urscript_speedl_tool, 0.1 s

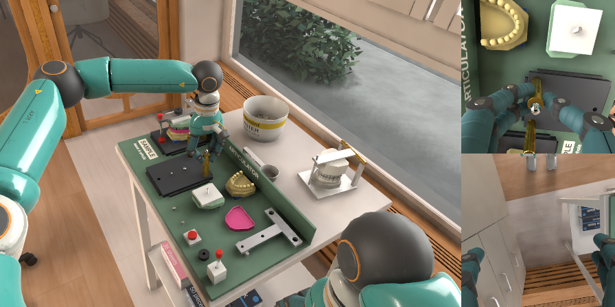R 145 472 161, 0 100 0, -41 0 91, 126, tips 0 -75 146, 12 74 147, -12 74 147. L -25 596 683, 1 100 0, -81 1 -59, 7, tips 0 13 145, 12 -12 146, -12 -11 146. Camera 1553, 5 65 76, 100 -7 0

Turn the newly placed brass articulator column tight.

speedl(in_tool([0.000, 0.000, 0.000, 0.00, 0.00, 0.00]), a=5) # right
rq_move(0) # right
set_thumb([0.000, 0.000, 0.000]) # right
set_index([0.000, 0.000, 0.000]) # right
set_middle([0.000, 0.000, 0.000]) # right
speedl(in_tool([0.004, 0.002, 0.001, -0.03, 0.00, 0.21]), a=5) # left
rq_move(245) # left
set_thumb([0.000, 0.059, 0.019]) # left
set_index([0.000, -0.040, 0.020]) # left
set_middle([0.000, -0.031, 0.019]) # left
